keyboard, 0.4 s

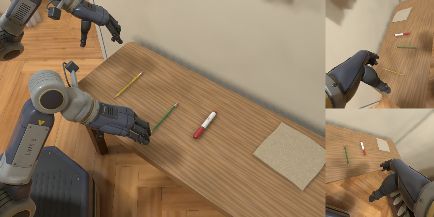R -113 607 375, 0 100 0, 99 0 14, 96, tips 15 -12 123, 21 106 124, 4 106 125, -13 107 122, -28 104 102. L -203 577 702, 0 100 0, -99 0 -14, 92, tips 15 12 123, 19 -106 124, 4 -84 123, -13 -90 122, -28 -98 105. Camera 831, -1 80 60, 100 2 0

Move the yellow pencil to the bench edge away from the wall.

L> x20 index -1 0 0 middle 2 18 -32 ring 3 25 -45 little 4 41 -47
